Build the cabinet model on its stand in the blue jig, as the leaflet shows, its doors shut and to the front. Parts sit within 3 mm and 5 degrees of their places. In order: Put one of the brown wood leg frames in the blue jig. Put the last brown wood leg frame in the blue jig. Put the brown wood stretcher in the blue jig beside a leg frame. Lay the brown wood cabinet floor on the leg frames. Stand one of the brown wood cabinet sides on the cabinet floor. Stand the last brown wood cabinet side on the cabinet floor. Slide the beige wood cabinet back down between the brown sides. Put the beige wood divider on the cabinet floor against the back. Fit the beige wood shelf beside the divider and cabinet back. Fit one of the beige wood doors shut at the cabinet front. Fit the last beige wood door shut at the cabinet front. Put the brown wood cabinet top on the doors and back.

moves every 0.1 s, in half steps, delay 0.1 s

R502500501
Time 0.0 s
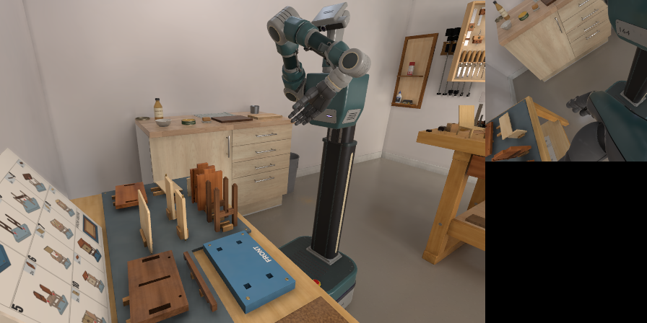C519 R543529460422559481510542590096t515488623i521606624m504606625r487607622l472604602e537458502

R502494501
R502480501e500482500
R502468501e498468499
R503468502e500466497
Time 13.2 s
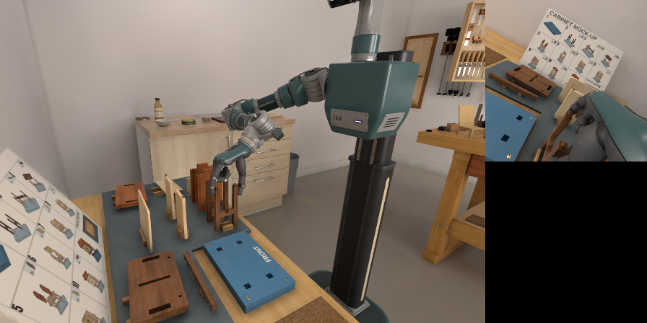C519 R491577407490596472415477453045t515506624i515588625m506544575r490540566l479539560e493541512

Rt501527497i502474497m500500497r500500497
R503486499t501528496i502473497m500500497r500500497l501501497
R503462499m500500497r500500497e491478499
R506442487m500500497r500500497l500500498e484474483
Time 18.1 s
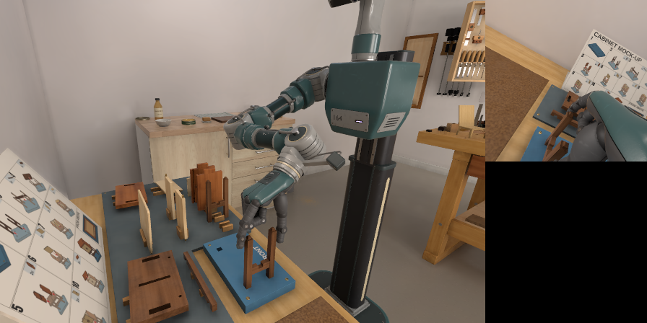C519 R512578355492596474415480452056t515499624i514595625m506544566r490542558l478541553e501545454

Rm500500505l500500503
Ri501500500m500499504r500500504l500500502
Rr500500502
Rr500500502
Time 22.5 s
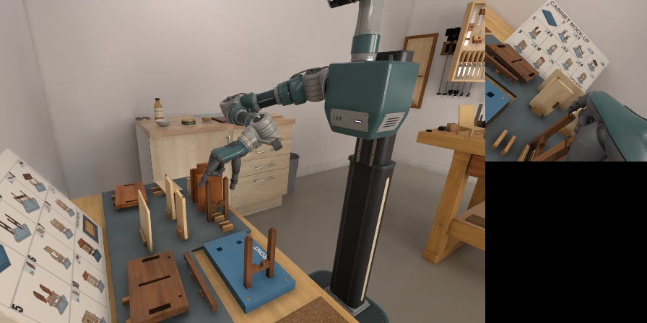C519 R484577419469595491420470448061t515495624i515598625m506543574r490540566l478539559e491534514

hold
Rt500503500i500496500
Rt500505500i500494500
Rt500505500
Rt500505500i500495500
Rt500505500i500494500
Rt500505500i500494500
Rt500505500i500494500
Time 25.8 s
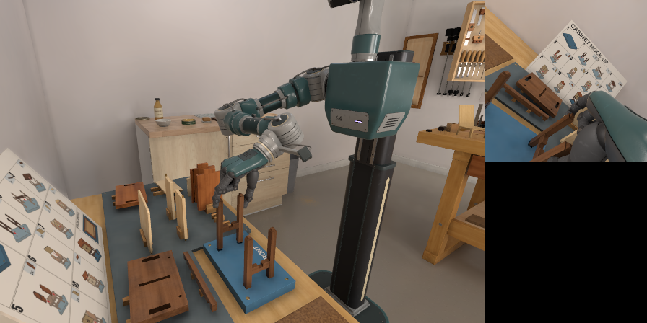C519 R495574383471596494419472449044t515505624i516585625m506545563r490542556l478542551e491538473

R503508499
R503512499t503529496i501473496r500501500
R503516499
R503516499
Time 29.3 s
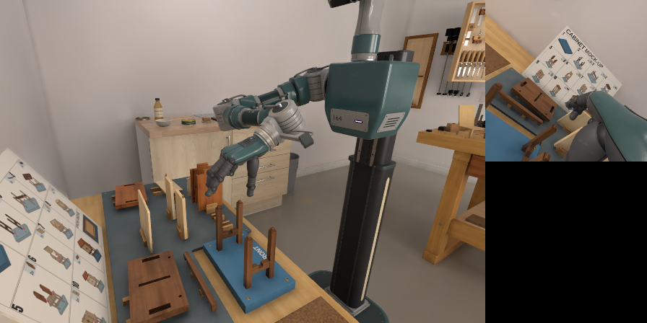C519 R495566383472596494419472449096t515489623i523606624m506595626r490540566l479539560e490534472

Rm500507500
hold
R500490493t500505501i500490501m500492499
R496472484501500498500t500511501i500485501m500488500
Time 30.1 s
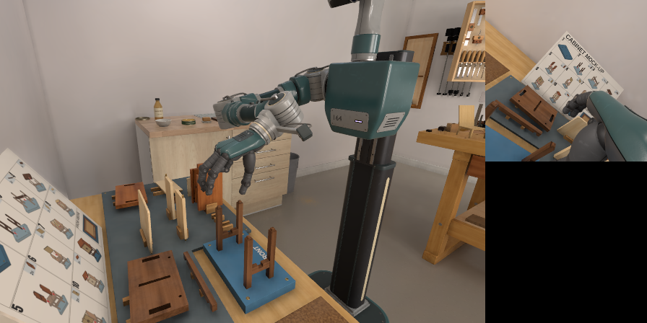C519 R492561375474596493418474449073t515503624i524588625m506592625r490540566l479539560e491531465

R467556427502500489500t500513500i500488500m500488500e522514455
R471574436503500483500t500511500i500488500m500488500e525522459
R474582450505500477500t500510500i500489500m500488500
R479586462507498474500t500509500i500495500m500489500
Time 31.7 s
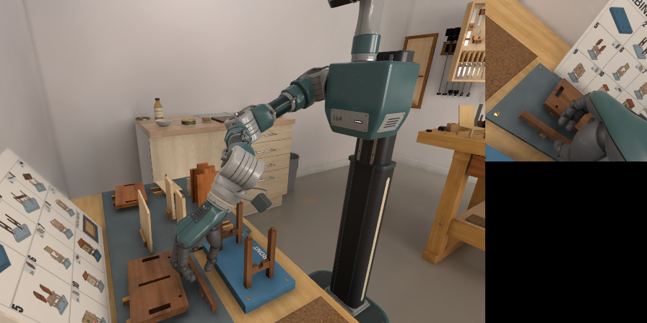C519 R481596352500600501415500448021t515529624i523565625m506565625r490540566l479539560e503542448

R503512502
Rm500501501
R502504501
Rm500501501
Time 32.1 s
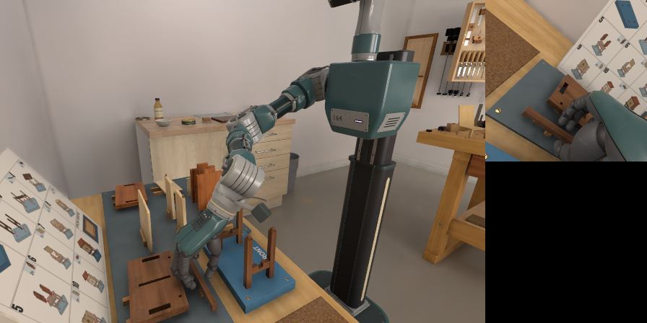C519 R481599352499600501415500448021t515529624i523565625m506564625r490540566l479539560e503542448

Rt500504500i500496500m500496500
hold
Ri500496500m500496500
Rt500503500i500496500m500496500
Rt500503500i500496500m500496500
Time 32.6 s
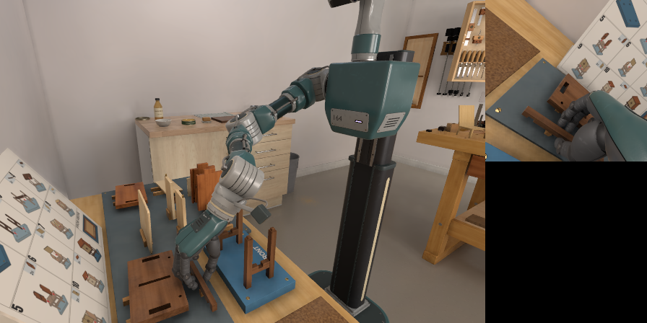C519 R481600352500600501415500448013t515532624i523561625m506560625r490540566l479539560e503543448

Ri500496500m500496500
Rt500503500i500496500m500496500
Rt499499500i500496500m500501500
Rt500501500i500499500m500499500l500500499
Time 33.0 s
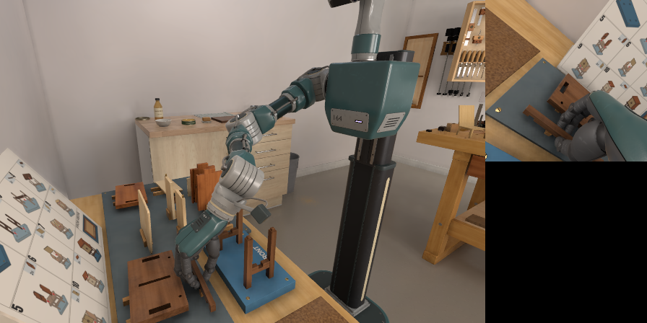C519 R481599352500600501415500448008t515534624i524557625m506556626r490540566l479539560e503543448

Rt500506498i499499499m500498499r500500498l500500498
Rt501509498i499499499m500496499r500500497l501500497
Ri500497499
R502484501i500496499m500496498r500500497l501501497
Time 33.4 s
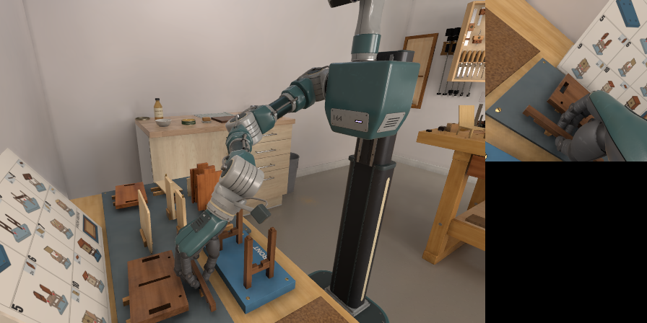C519 R481599352500600501415500448007t515535624i523557625m506556626r490540564l479539558e503543448

R503458499t500506498r500500497
R506432501l500500498
R512410503r500500497l500500498
R524402510e479458504
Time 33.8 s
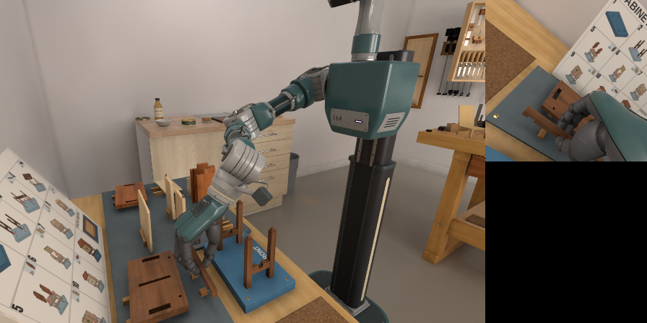C519 R482589352500600501415500448006t515535624i524556625m507556625r490540561l479540555e501540449

R539402517e480458506
R556414527t501507498i499497499r500501498l500501498e484470511
R571428538e486482515
R573460546e489496519
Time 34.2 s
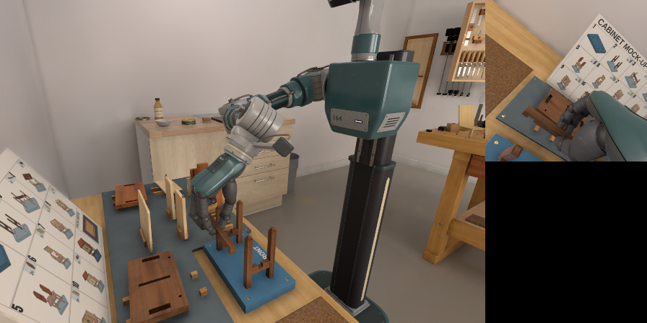C519 R491569357499600500415500448006t515535624i524556625m507556625r490541559l479541553e497532451

R571500550r500501499e493514524
R554544542e499532525
R531580526e507546523
R513590510e511546516
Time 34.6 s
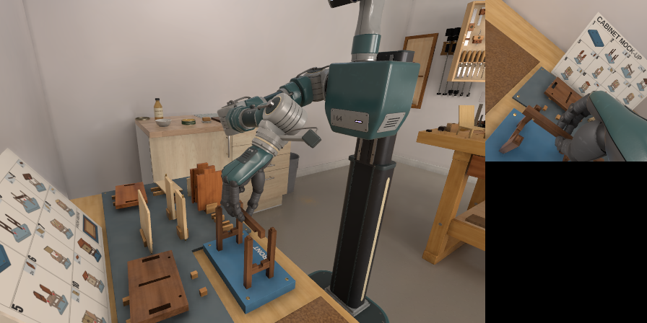C519 R504572366499600500415500448006t516535624i523556625m507556625r490542558l478541552e495534456

R506576501e510534511
R504548500
R503520502
R503504499
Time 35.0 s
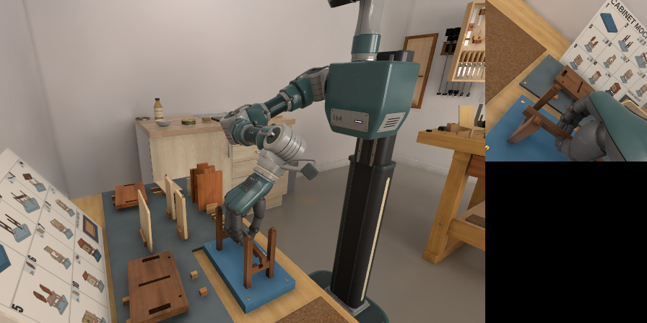C519 R504586367500600501415500448006t516535624i523556625m507556625r490542558l478541552e497542458

hold
hold
R503500499497498501500
R501502498496494502500
R500504500496494502500
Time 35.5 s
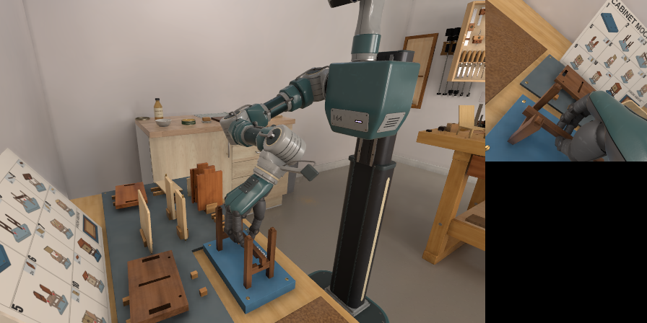C519 R504586367500600500415500448006t516535624i523556625m507556625r490542558l478541552e497542459

R501504498497494501500
R503504499
hold
hold
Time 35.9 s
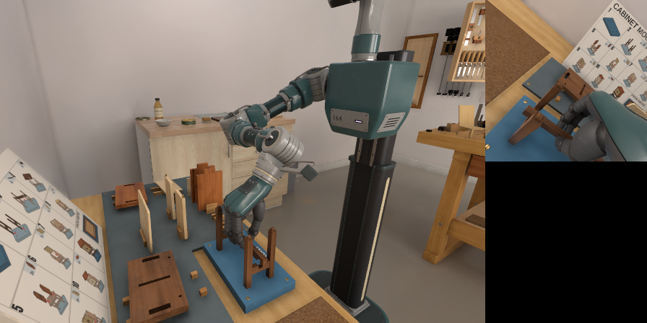C519 R504587367499600498417498444006t516535624i523556625m507556625r490542558l478541552e497543460

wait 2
R500500500
R500504500
R503508499
R504512500
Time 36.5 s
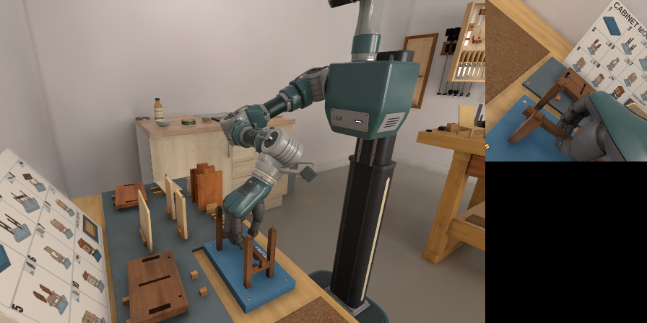C519 R504588367499600498417498444006t516535624i523556625m507556625r490542558l478541552e497543460

R503514499
R502516501
R503516499
R503510499
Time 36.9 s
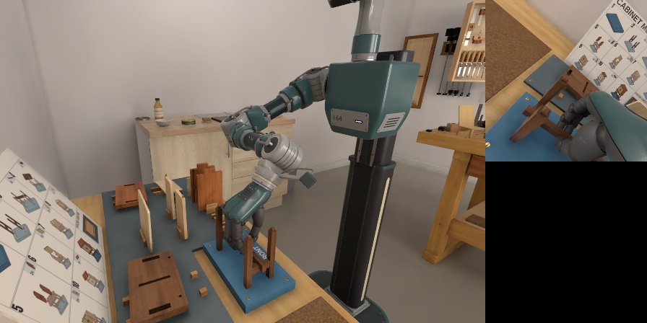C519 R504591367499600498417498444006t516535624i523556625m507556625r490542558l478541552e498545461

hold
hold
Rt501505499i500498499m500498499
Rt500502500i500499500m500499500
Rt500499500i500501500m500501500
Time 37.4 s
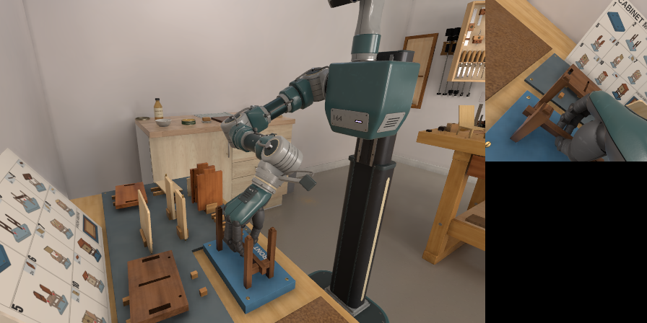C519 R504592367499600498417498444007t516535624i524557625m507556625r490542558l478541552e498545461

Rt500499500i500501500m500501500
Rt500498500i500502500m500502500
Rt500498500i500503500m500503500
Rt500495500i500506500m500506500r500500501l500500501
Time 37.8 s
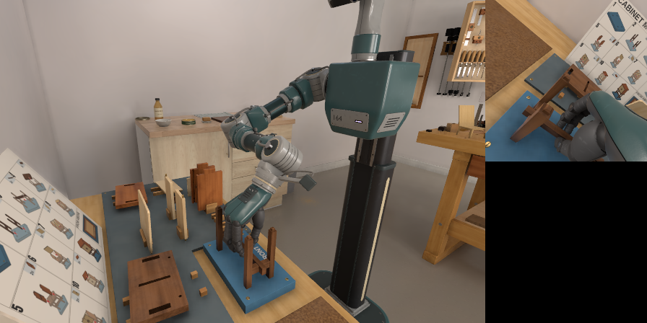C519 R504592367499600498417498444010t516533624i524558625m507558625r490542558l478541552e498545461

Rt500497500m500506500r500498503
Rr500499506l500498505
hold
Rr500500504l500500503
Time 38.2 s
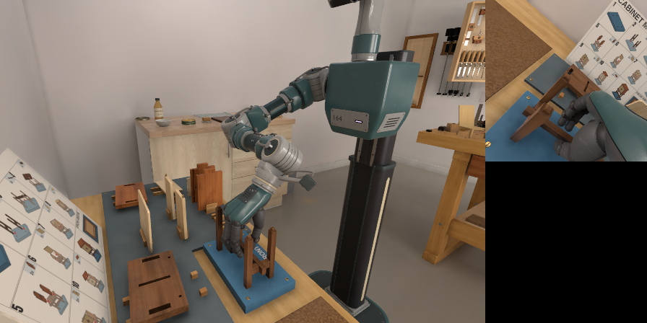C519 R504592367499600498417498444020t515529624i524564625m507564625r490540562l478540555e498545461

Rl501500502
Rr500500502
Rl500500502
Rl500500502
R503496499t500498500i500503500m500503500
R503472499t500492500i500508500m500508500r500500501
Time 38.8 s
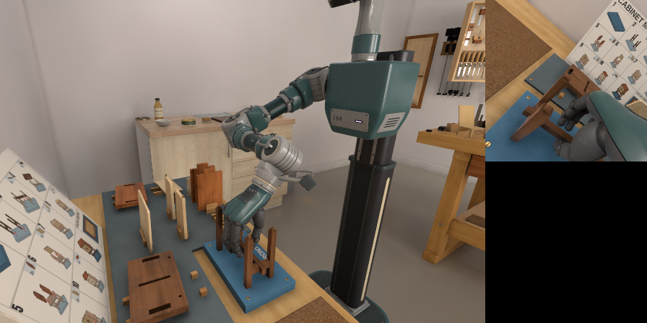C519 R504592367499600498417498444020t515529624i524564625m507564625r490540565l479539559e498545461

R503444499t500487500i500513500m500513500
R502418501t500483500i500516500m500516500e485460491
R497404498499500502500t500482500i500518500m500517500e483450490
R477408491495502504500t500481500i500518500m500518500e484456495
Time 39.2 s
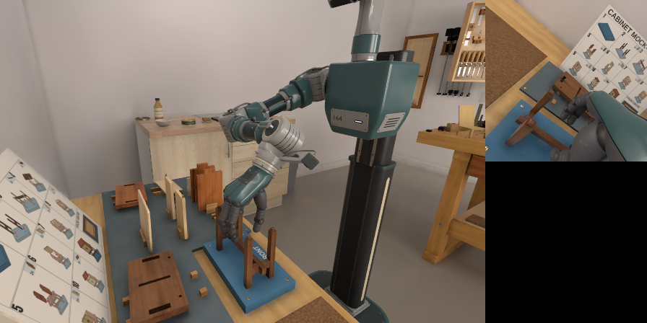C519 R504578367499600498417498444050t515514625i524580626m507580626r490540566l479539560e496540460

R454426484490504505500t500482500i500516500m500518500e487468502
R426458476485506505500t500482499i500513500m500518500e488482512
R410490471482508506500i500509499e493496515
R405516468483508501500i500507498e498506511
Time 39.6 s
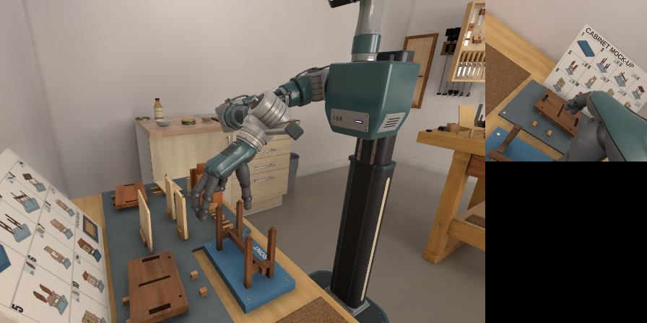C519 R491566362495599489415490448096t515491624i524601626m507603626r490540566l479539560e493533460

R407536467486506496500
R412550468490506489500
R420560470493506484500
R430570472496506484500
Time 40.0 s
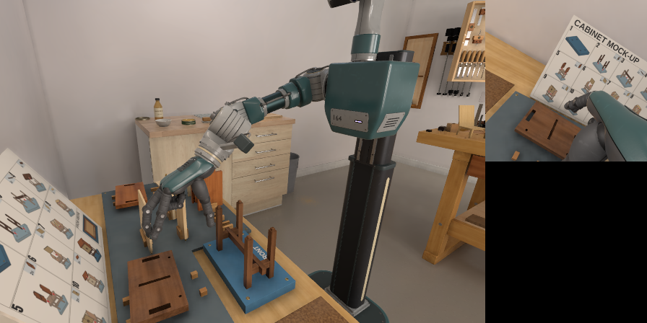C519 R471574355500598481412491453096t515488623i524601626m507606626r490540566l479539560e494535460

R442572477498506485500
R463562484499506490500
R484548492499504495500
R497526498
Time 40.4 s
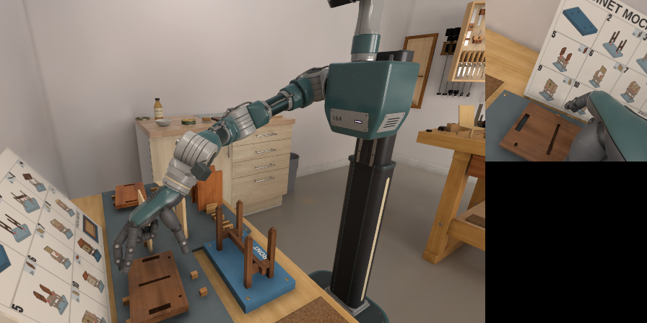C519 R460588351509598480410500456096t515488623i524601626m507606626r490540566l479539560e498538453

hold
hold
hold
R503500499
hold
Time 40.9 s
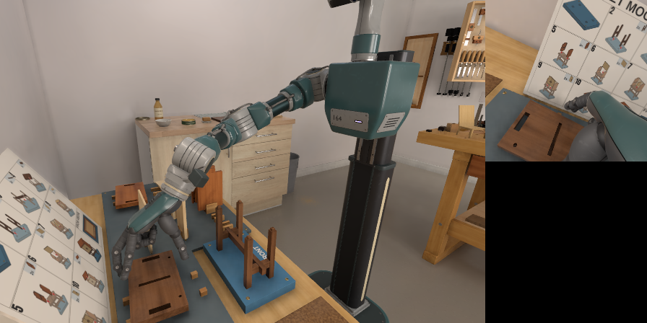C519 R459590351510597480410500457096t515488623i524601626m507606626r490540566l479539560e499540452

hold
R502520497500498500500
R499540495497498501500e511510490
R500546496e512512488
R501538498
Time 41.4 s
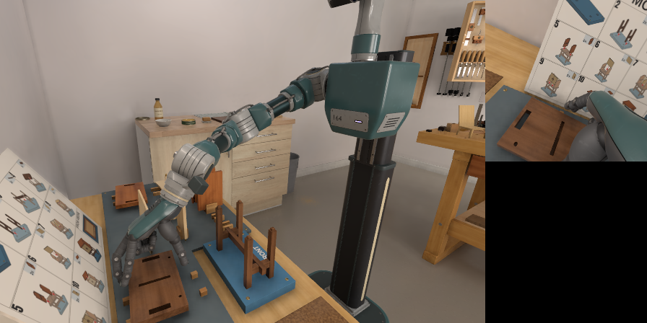C519 R459594350510597479410500456096t515488623i524602626m507606626r490540566l479539560e500541451

R504522500
R504506500
hold
Ri500505498
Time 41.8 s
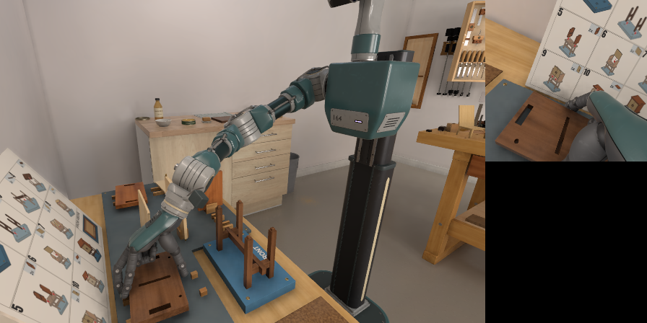C519 R459600350510597478410499456096t515488623i524603625m507606626r490540566l479539560e502543450

hold
Ri500506498
hold
R503500502i500503499
Ri500499500
Ri500498501
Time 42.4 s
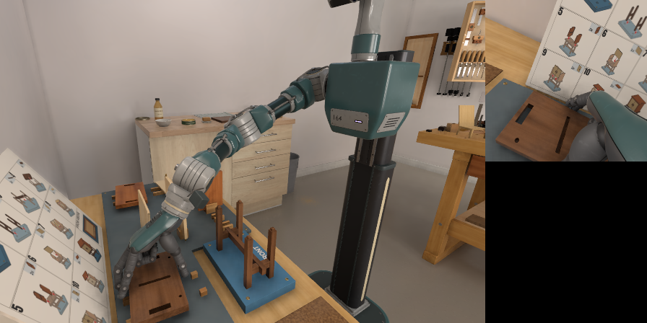C519 R459600350510597478410499456096t515488623i524608624m507606626r490540566l479539560e502543451

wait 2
R503498499t500502501i500497501
Rt500511502i500495502m499495500
Rt500510502i500495501
Rt500505501i500495501
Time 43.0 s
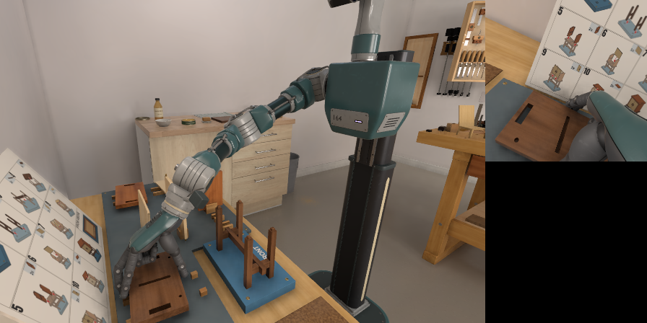C519 R459600350510597478410499456096t515491624i524604625m507605626r490540566l479539560e502543451

Ri500501500m500501500
Rt500512502i500497501m500497500r500500498l500500499
Rt501522503i499494502m500492501r500500497l500500497
Rt501527502i499490502m500489500l501500497
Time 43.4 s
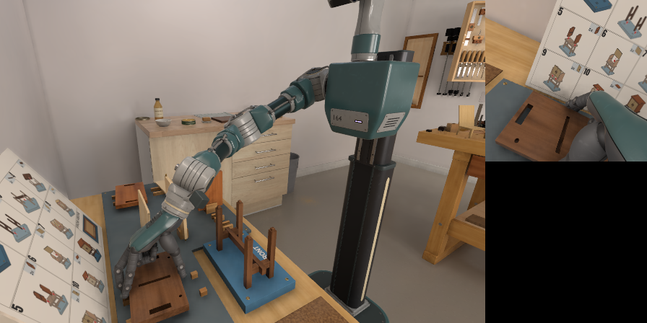C519 R459600350510597478410499456094t515494624i524603625m506602626r490540565l479539559e502543451

Rt501525502i499489503r500500497
R503482499r500500497l501501497
R504456500t501523502i499488503m500488501
R513428501500498500500r500500497
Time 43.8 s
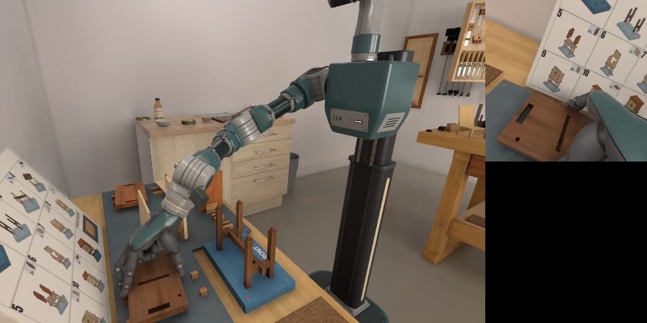C519 R459597350510597479410499456092t515496625i524604625m506602625r491540562l479540556e502543451

R527410505r500500497l500500498
R540404510500496500500e475468522
R551408512r499501497l500500498e477468523
R560412517498496499500e478472524
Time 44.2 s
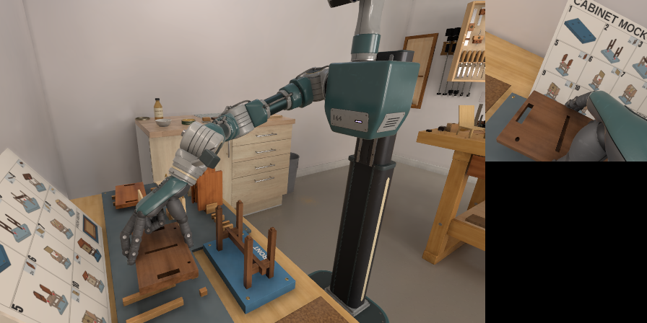C519 R465579352510597478411499454092t515496625i523603625m506602626r491540559l479540553e497537455

R566418521499494497500
R577430528501494498500r500501499l500501499
R585444533501494498500
R587468538501494498500
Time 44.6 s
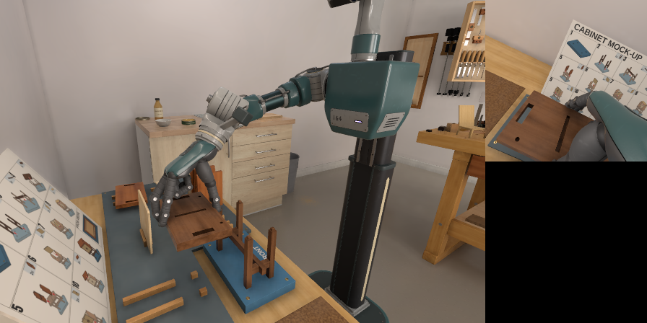C519 R480563357511597478413499451092t515496625i523603625m506602626r490541557l478541552e493533461

R585496542501494498500r500502499l500501499e495512527
R566520533500496500500e499518525
R540534519e503522518
R519530507501498498500
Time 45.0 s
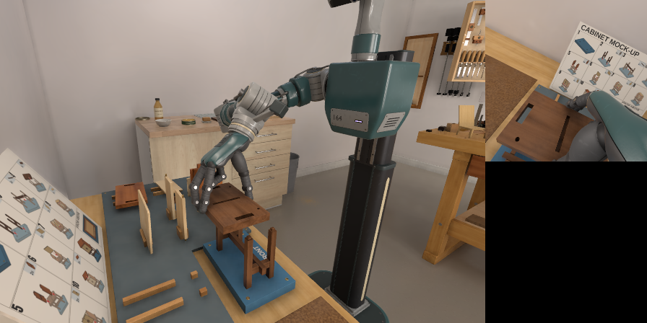C519 R495563365512597478414499449092t515496625i523603625m506602626r490543556l478542551e491535467

R509514501
hold
hold
R504498500
R515504507
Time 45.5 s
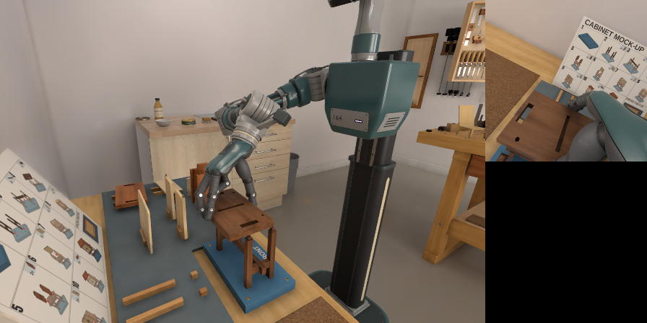C519 R497566365513597478415500448092t515496625i523603625m506602626r490543556l478542551e492537468

R528508515
R535510519
R531510519501500503500
R519508511
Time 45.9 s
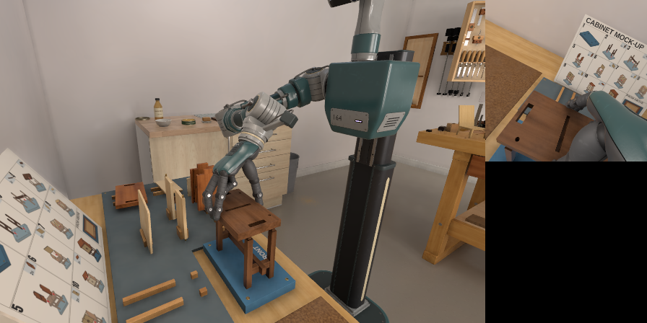C519 R501567368513597478415500448092t515496625i523603625m506602626r490543556l478542551e492539469

hold
hold
hold
hold
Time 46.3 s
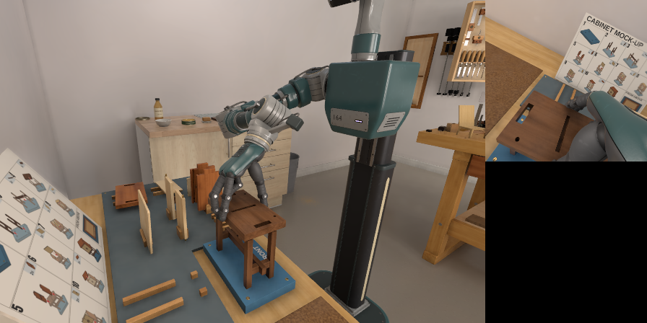C519 R503569370512597479415499448092t515496625i523603625m506602626r490543556l478542551e492540470

hold
R504500498500502500500
hold
R504504500
R502508501
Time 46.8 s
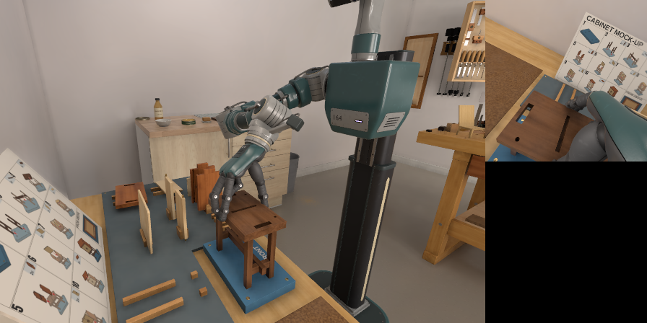C519 R503569369512597479414499449092t515496625i523603625m506602626r490543556l478542551e493540470

R502510501
R503510499
hold
hold
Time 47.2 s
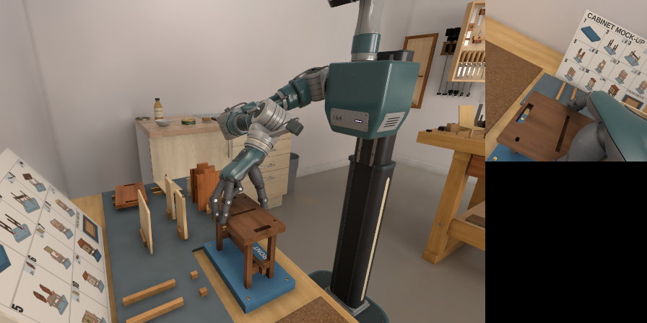C519 R503571369512597479414499449092t515496625i523603625m506602626r490543556l478542551e493541470

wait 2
R503502499t500517501i500491502m500491500
Rt500506501i500497501m500497500
Rt500499500i500501500m500501500
Rt500499500m500501500
Rt500499500i500501500m500502500
Rt500499500
Rt500498500
hold
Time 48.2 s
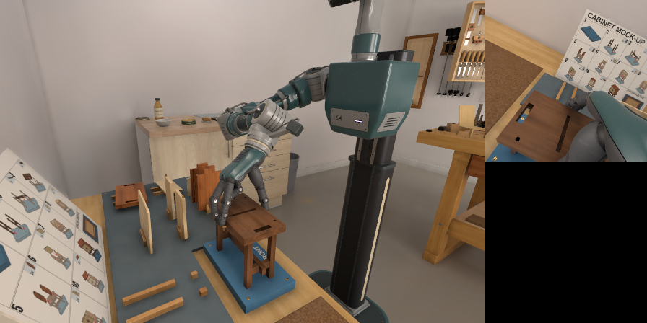C519 R503571369512597479414499449096t515492624i524605624m506604625r490543556l478542551e493541470

hold
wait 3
R503496499
R503484499
R503470499
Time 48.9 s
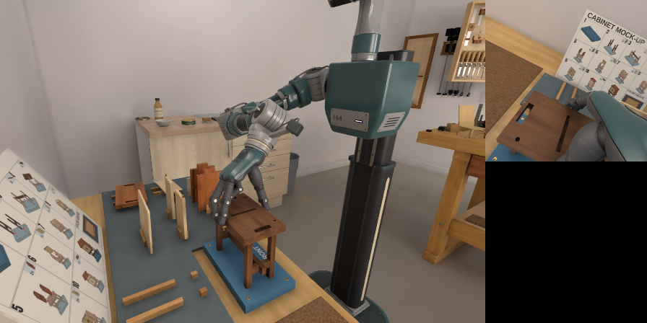C519 R503571369512597479414499449096t515491624i524605624m506605625r490543556l478542551e493541470

R503464499t500498499m500501500r500499502l500499501e491478495
R503468499t500497499r500498506l501498505
R503480499m500501500r500498504l500498504
Rr500498507l501498506
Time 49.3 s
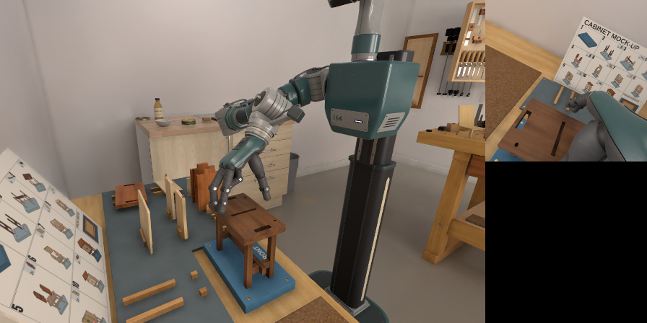C519 R503564369512597478414499449096t515489623i524605624m506605625r490542559l478540554e492538469

Rm500501500
Rr500499505l501499504
Ri500501500
Rl500500501
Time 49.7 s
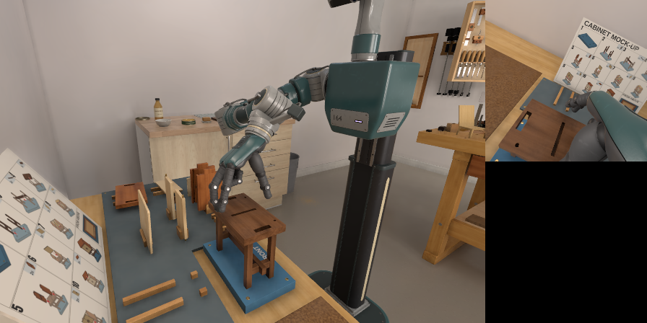C519 R504564369512597479414499449096t515488623i524606624m506606625r490540566l479539559e492537469

Ri498500500m500493500
Ri496500500m499473495
Ri493501499m499449476
Ri493500499m500448455
Rm501468460
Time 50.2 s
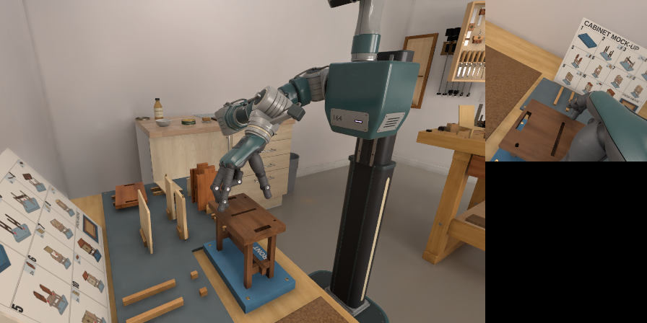C519 R503564369512597479414499449088t515488623i520605624m505576619r490540566l479539559e492537469

Rm501489477
Rm501498493
Rm500499494
hold
